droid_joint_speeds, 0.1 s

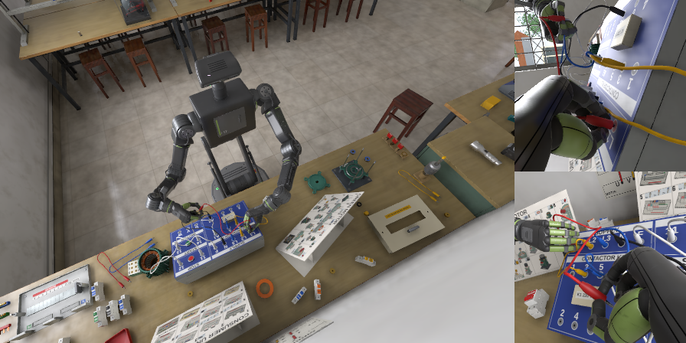R joints 3 25 38 111 87 -93 18, 391 -310 972, 1 87 -50, 100 1 5, 0, tips 18 36 106, 19 56 107, 7 45 62, -10 43 56, -22 42 51. L joints 59 5 -53 63 94 -54 -114, 580 -144 942, 58 -55 -60, 63 77 -9, 0, tips 13 -44 121, 21 -60 126, 4 -52 124, -13 -50 122, -27 -52 109. Torso joints 412. Base. Camera 901 -229 2018, -47 20 -86, 46 89 -4

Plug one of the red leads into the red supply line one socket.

[-0.01, 0.00, 0.02, 0.02, 0.01, 0.00, 0.00, 1.00, 0.000, 0.000, 0.000, 0.000, 0.000, 0.000, 0.000, 0.000, 0.000, 0.000, 0.000, 0.000, 0.000, 0.000, 0.000, 0.00, 0.03, -0.01, 0.07, -0.02, 0.01, 0.06, 1.00, 0.000, 0.000, 0.000, 0.000, 0.000, 0.000, 0.000, 0.000, 0.000, 0.000, 0.000, 0.000, 0.000, 0.000, 0.000, 0.000, 0.000, 0.000, 0.00]
